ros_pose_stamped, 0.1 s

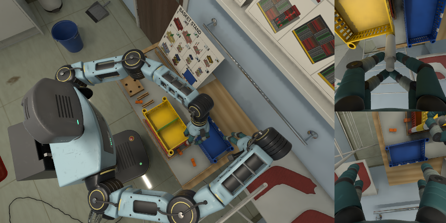R 574 -288 369, 0 0 -100, 0 100 0, 112, tips 19 -66 131, 19 66 131, -19 66 131, -19 -66 131. L 468 -177 285, -5 -37 -93, 100 -9 -2, 16, tips 18 16 130, 19 -16 131, -19 -7 128, -19 5 127. Base. Camera 271 -231 1066, 16 27 -95, 92 -39 4
right_pose: {position: {x: 0.5739, y: -0.2880, z: 0.3690}, orientation: {x: 0.000, y: -1.000, z: 0.000, w: 0.001}}
right_gripper: {position: 0.1117}
right_thumb: {thumb_x: 0.0186, thumb_y: -0.0659, thumb_z: 0.1311}
right_index: {index_x: 0.0186, index_y: 0.0657, index_z: 0.1312}
right_middle: {middle_x: -0.0186, middle_y: 0.0657, middle_z: 0.1312}
right_ring: {ring_x: -0.0186, ring_y: -0.0657, ring_z: 0.1312}
left_pose: {position: {x: 0.4677, y: -0.1767, z: 0.2849}, orientation: {x: 0.725, y: 0.662, z: -0.146, w: 0.121}}
left_gripper: {position: 0.0156}
left_thumb: {thumb_x: 0.0184, thumb_y: 0.0160, thumb_z: 0.1302}
left_index: {index_x: 0.0186, index_y: -0.0158, index_z: 0.1308}
left_middle: {middle_x: -0.0186, middle_y: -0.0074, middle_z: 0.1276}
left_ring: {ring_x: -0.0186, ring_y: 0.0046, ring_z: 0.1273}
base: {forward: 0.0000, left: 0.0000, turn_left: 0.000}

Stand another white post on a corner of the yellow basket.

right_pose: {position: {x: 0.5739, y: -0.2879, z: 0.3690}, orientation: {x: 0.000, y: -1.000, z: 0.001, w: 0.001}}
left_pose: {position: {x: 0.4676, y: -0.1766, z: 0.2782}, orientation: {x: 0.725, y: 0.662, z: -0.146, w: 0.121}}
left_gripper: {position: 0.0002}
left_thumb: {thumb_x: 0.0184, thumb_y: 0.0054, thumb_z: 0.1263}
left_index: {index_x: 0.0186, index_y: 0.0021, index_z: 0.1229}
left_middle: {middle_x: -0.0186, middle_y: -0.0009, middle_z: 0.1245}
left_ring: {ring_x: -0.0186, ring_y: -0.0022, ring_z: 0.1242}
base: {forward: -0.0001, left: 0.0000, turn_left: 0.000}
